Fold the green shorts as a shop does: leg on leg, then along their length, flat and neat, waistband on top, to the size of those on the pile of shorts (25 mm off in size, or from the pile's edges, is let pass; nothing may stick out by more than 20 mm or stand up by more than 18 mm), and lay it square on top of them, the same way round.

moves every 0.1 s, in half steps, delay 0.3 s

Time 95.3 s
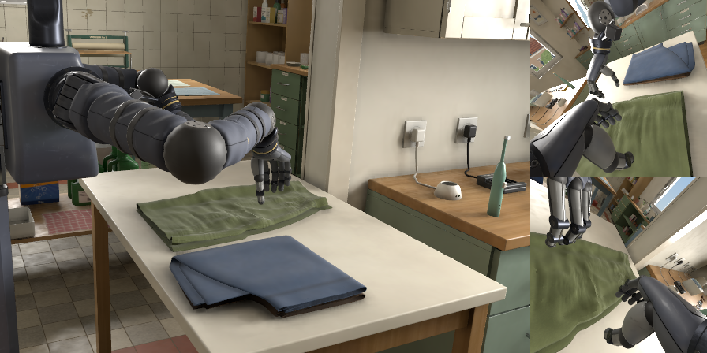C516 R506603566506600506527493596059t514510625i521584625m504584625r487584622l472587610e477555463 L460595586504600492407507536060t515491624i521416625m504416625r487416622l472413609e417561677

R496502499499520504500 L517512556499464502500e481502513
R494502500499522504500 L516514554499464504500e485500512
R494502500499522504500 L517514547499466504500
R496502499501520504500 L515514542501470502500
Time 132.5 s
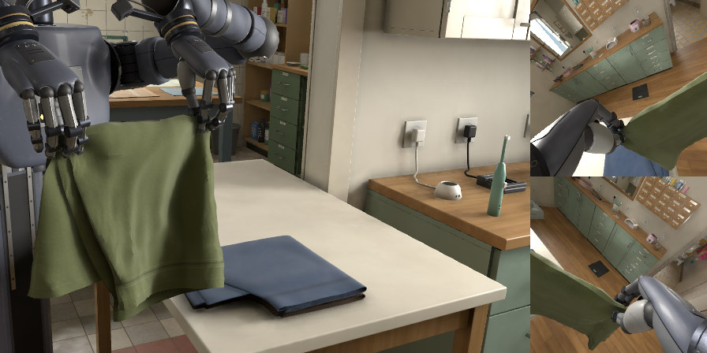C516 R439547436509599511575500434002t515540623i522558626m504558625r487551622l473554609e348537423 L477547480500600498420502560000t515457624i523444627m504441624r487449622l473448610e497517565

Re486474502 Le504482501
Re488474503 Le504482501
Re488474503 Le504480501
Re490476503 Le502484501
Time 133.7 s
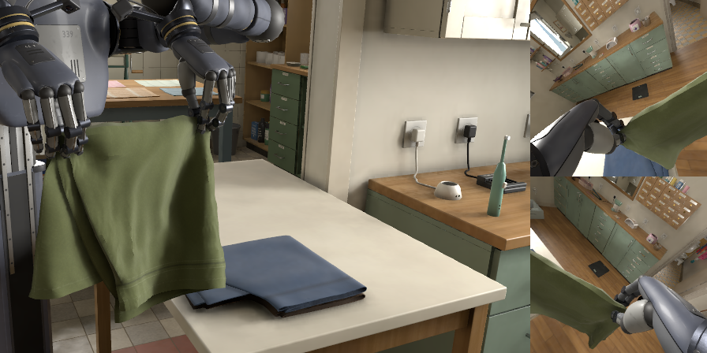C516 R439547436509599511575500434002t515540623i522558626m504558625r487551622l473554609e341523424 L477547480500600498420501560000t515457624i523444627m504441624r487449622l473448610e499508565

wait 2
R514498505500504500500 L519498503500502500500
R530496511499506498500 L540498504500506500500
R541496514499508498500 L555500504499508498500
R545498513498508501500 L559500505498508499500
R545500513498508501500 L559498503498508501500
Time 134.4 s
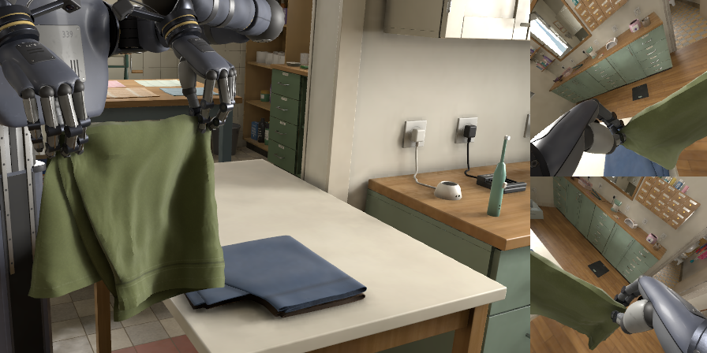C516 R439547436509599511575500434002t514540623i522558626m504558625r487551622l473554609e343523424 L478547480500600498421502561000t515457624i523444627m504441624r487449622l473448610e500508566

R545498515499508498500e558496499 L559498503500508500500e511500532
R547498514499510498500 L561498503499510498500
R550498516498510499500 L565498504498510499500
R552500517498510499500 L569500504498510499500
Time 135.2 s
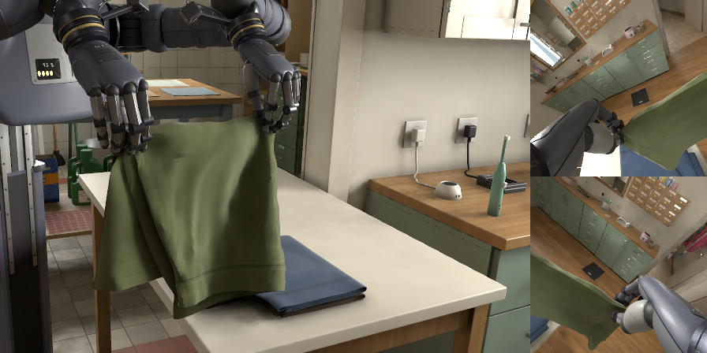C516 R458547441512599508566498425002t515540623i522558626m504558625r487551622l473554609e368524424 L503547481501600496429503570000t515457624i523444627m504441624r487449622l473448610e504511579

R548498516498508499500 L561498503498510499500
R545498515498508499500 L559500505498508499500
R541498516498508499500 L555500506498508499500e501498504
R539498515498508499500e542488518 L549498504498506499500
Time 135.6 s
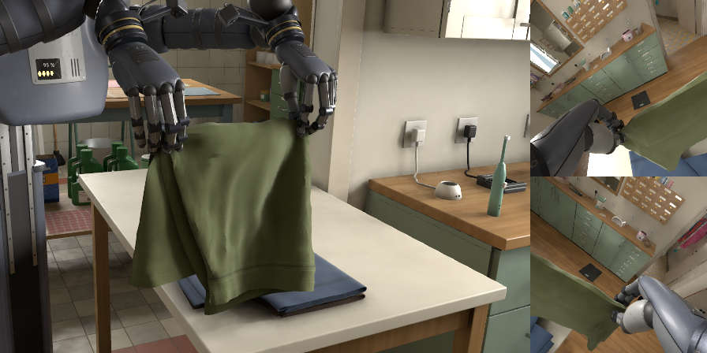C516 R471547445513599506559497419002t515540623i522558626m504558625r487551622l473554609e381524427 L519547481501600496435504576000t515457624i523444627m504441624r487449622l473448610e504513582

R534498512499506498500 L544496503498506499500
R530498511499506498500 L540498502498506499500
R528502511498506499500 L536502505498506499500
R527502509498504499500 L536502503
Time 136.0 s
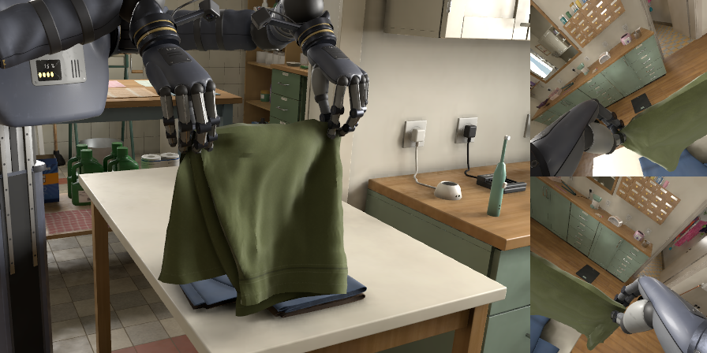C516 R481547449514599504554496416002t515540623i522558626m504558625r487551622l473554609e392523431 L531547482502600494440506579000t515457624i523444627m504441624r487449622l473448610e505513583

R525502510498504499500 L534502503499504498500
R521504509498504499500 L530504503499504498500
R518506506499504498500 L526504504498504499500
R516506506500504500500i498489496 L521506503
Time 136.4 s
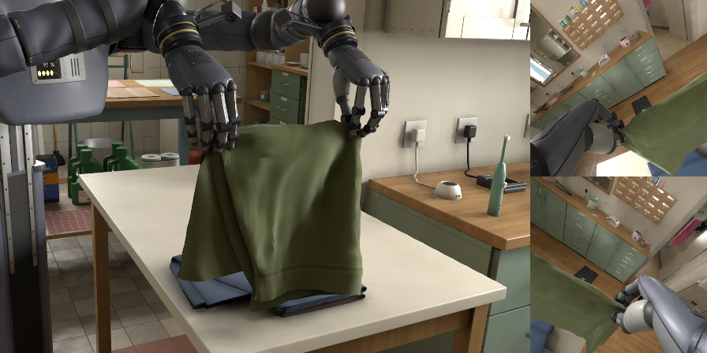C516 R488547451515599503551494414002t515541623i522558626m504558625r487551622l473554609e399523435 L540547482502600493443507582000t515457624i523444627m504441624r487449622l473448610e505514582

R514506505498504501500 L519506503498502499500
R512506505 L518506504
R509508504499502498500 L515506502499502498500
R507508502 L513506501
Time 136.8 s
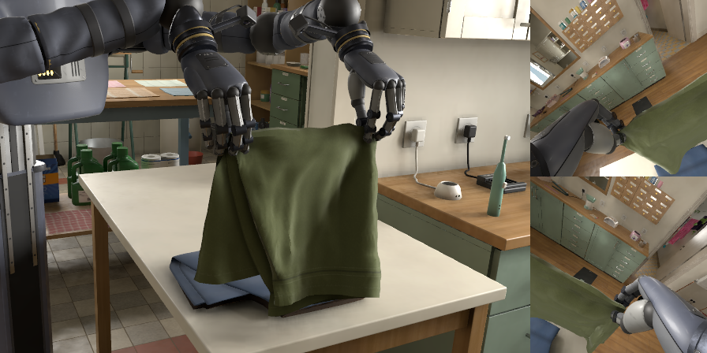C516 R493549453516599501548494413002t515541623i522558626m504558625r487551622l473554609e403523438 L546548482503600492445509583000t515457624i523444627m504441624r487449622l473448610e505515582

R504506501 L509504502500502500500
R502504501498502501500 L507504502
R502504501 L507504502498500499500
hold
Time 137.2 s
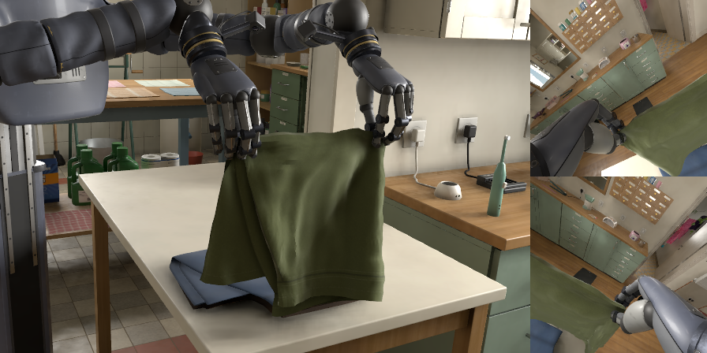C516 R496550454516599500547492412002t515541623i521558626m504557625r487551622l473554609e406524440 L549550483503600491447510584000t515457624i523444627m504441624r487449622l473448610e504517581

L501498502500500500500
hold
R495500497 L498498501
hold
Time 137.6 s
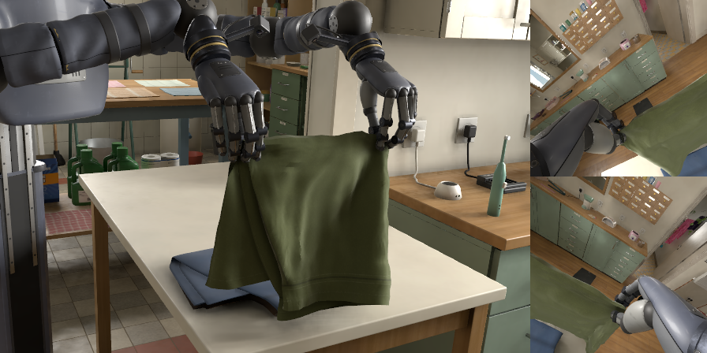C516 R497551455516599499546492412002t515541623i521558626m504557625r487551622l473554609e407524441 L551551483504599490447511584000t515457624i523444627m504441624r487449622l473448610e504518581

hold
hold
hold
hold
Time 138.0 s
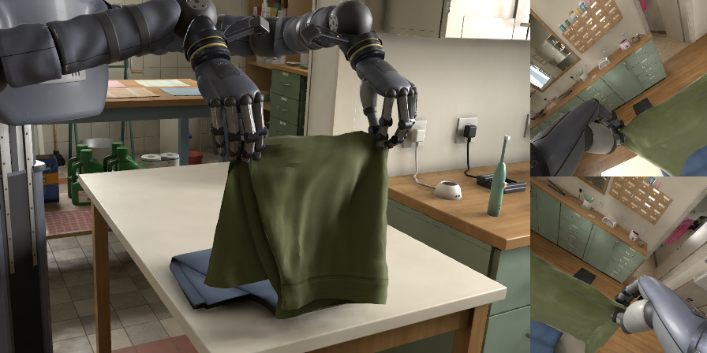C516 R497552454516599499546492412002t515541623i521558626m504557625r487551622l473554609e407524441 L550551483503599490447510584000t515457624i523444627m504441624r487449622l473448610e504518581

hold
hold
hold
hold
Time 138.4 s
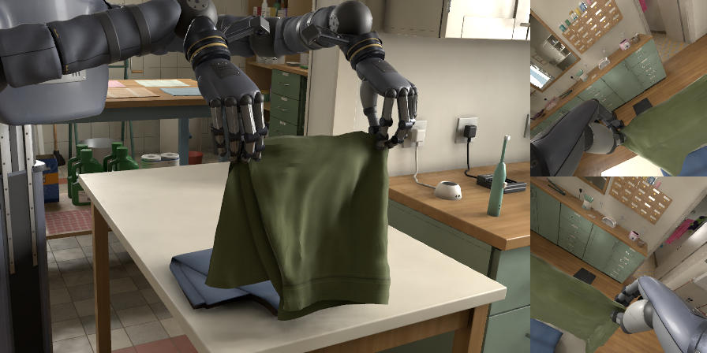C516 R497552455516599499546492412002t515541623i521558626m504557625r487551622l473554609e407524441 L550551483503599490447510584000t515457624i523444627m504441624r487449622l473448610e504518581

hold
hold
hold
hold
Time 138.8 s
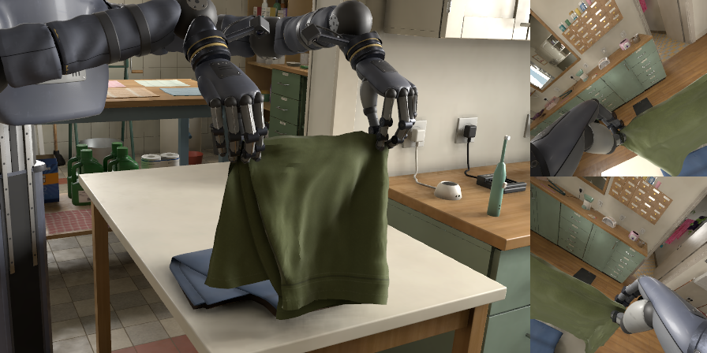C516 R497552455516599499546492412002t515541623i521558626m504557625r487551622l473554609e407524441 L551551483503599490447510584000t515457624i523444627m504441624r487449622l473448610e504518581

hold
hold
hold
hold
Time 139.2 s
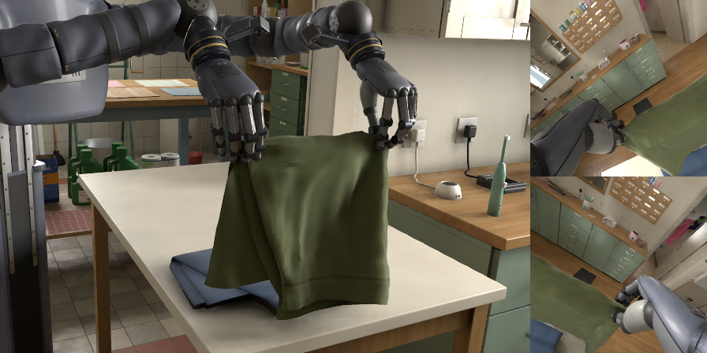C516 R497552455516599499546492412002t515541623i521558626m504557625r487551622l473554609e407524441 L550551483503599490447510584000t515457624i523444627m504441624r487449622l473448610e504518581

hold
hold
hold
R497504495 L501504498
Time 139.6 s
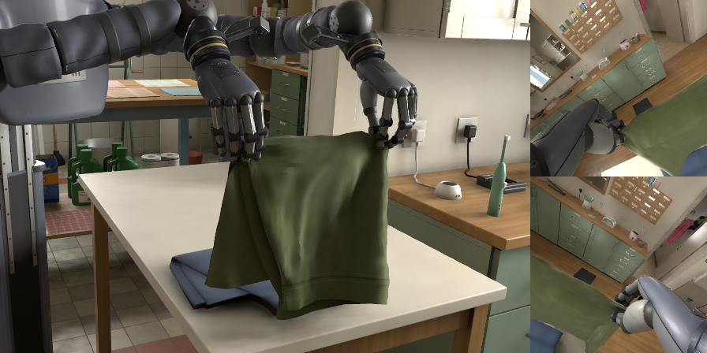C516 R497552455516599499546492412002t515541623i521558626m504557625r487551622l473554609e407524441 L550551483503599490447510584000t515457624i523444627m504441624r487449622l473448610e504518581

R499512490498500499500 L502510493
R501516487 L504516491499500498500
R499518488 L504516493498500499500
R499520488498500499500 L502518493
R499520490 L502518493498500499500
R497522490 L502520493
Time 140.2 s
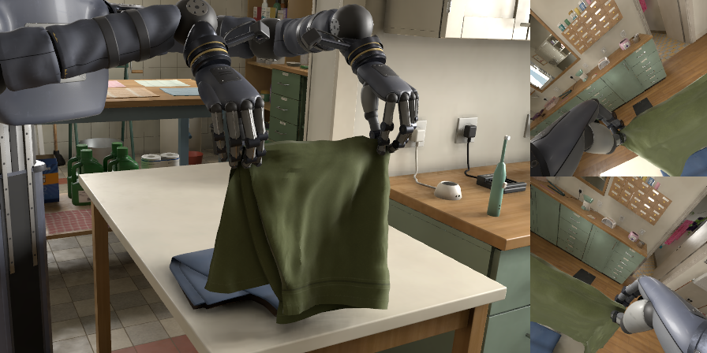C516 R498553454517599498546490412002t515541623i521558626m504557625r487551622l473554609e407525441 L551553482503599490447510584000t515457624i523444627m504441624r487449622l473448610e504519579

R496524493498500499500 L501522496498500499500
R497526495e493508496 L500526500
R495528497e493508496 L501528502498500499500
R494530500498500499500 L497530505
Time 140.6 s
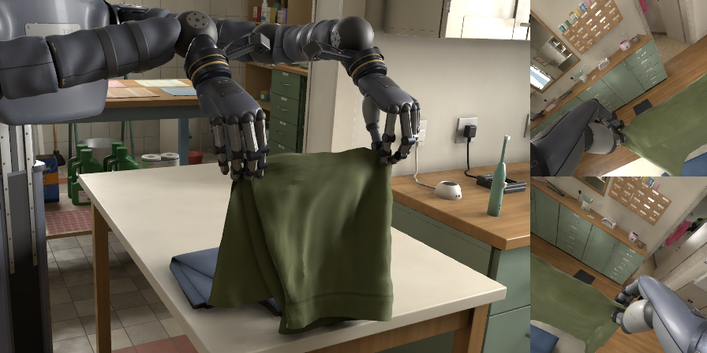C516 R499558452518598497546489412002t515541623i521558626m504557625r487551622l473554609e406527440 L552558480504599488448512584000t515457624i523444627m504441624r487449622l473448610e504521578

R493534504 L496532507498498499500
R491536506 L495534512498498499500
R490538511498500501500 L493536514498500499500
R489538513498500499500 L492536517498500499500
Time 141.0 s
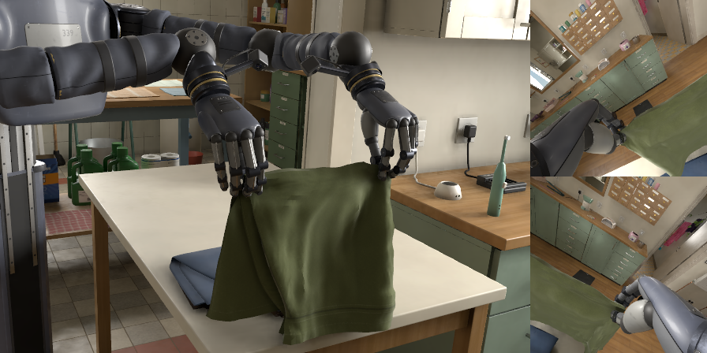C516 R498564451519598495546487412002t515541623i521558626m504557625r487551622l473554609e405530440 L552564480505599487448514584000t515457624i523444627m504441624r487449622l473448610e504525579

R486538516498500499500 L491536519498500499500e503510526
R486534516498500499500 L491534521498500499500e501512529
R486534516496500499500 L489532520498500499500e499516529
R486532516496500499500 L489532521496500499500
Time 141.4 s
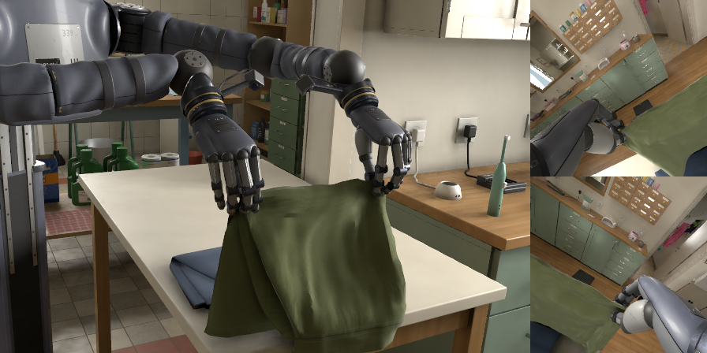C516 R497572454520598494546485412002t515541623i521558626m504557625r487551622l473554609e404535441 L551572482506599485448516584000t515457624i523444627m504441624r487449622l473448610e504529584

R484530519496500499500 L487530522496500499500
R483528521496500499500 L488526524495500497500
R483528523495500497500e497514503 L486526526495500497500
R482526525495500497500e499512504 L485524529493500498500
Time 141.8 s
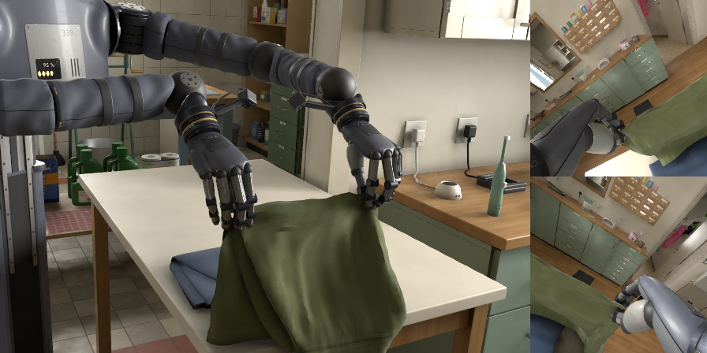C516 R495578457521597491546483413002t516541623i521558626m504557625r487551622l473554609e404539442 L549578485507598483448518584000t515457624i523444627m504441624r487449622l473448610e504532590

R480526526493500498500e500514506 L485524529493500498500
R480524528493500498500e502516508 L485522531493500496500
R480524528493500498500 L483520531493500496500
R479522530493500496500 L484518533493498498500
